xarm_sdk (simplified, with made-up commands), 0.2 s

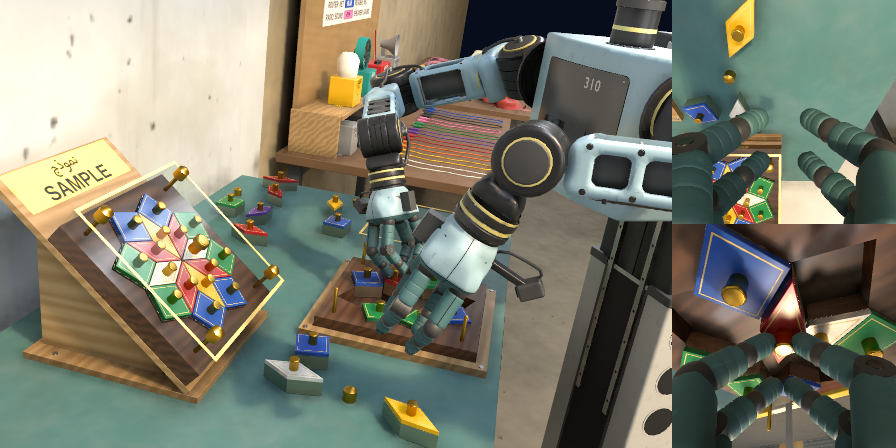R 332 -64 69, -16 40 -90, -93 -37 0, 10, tips 18 -13 131, 19 13 130, -19 7 129, -19 -9 129. L 474 291 175, 37 -21 -91, 50 87 0, 21, tips 19 19 131, 19 -19 131, -19 -19 131, -19 19 131. Base. Camera 741 875 522, -27 -89 -36, -96 25 10
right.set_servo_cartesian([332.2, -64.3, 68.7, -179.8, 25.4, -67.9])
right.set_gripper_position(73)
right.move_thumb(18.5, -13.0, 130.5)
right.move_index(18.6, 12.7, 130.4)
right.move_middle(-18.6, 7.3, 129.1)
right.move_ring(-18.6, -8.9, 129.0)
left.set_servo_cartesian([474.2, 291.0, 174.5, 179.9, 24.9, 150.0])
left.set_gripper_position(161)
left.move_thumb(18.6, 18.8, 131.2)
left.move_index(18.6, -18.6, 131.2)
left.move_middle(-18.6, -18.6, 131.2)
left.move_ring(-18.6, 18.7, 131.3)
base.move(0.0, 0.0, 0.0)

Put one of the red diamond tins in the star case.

right.set_servo_cartesian([333.0, -65.5, 60.0, -179.7, 25.3, -67.4])
right.set_gripper_position(0)
right.move_thumb(18.5, -10.3, 129.6)
right.move_index(18.6, 9.3, 129.8)
right.move_middle(-18.6, 6.9, 129.0)
right.move_ring(-18.6, -9.4, 129.8)
left.set_servo_cartesian([474.1, 291.1, 174.6, 179.9, 24.9, 150.0])
left.set_gripper_position(162)
left.move_thumb(18.6, 19.0, 131.2)
left.move_index(18.6, -19.0, 131.1)
left.move_middle(-18.6, -19.0, 131.1)
left.move_ring(-18.6, 19.0, 131.1)
base.move(0.0, 0.1, 0.0)
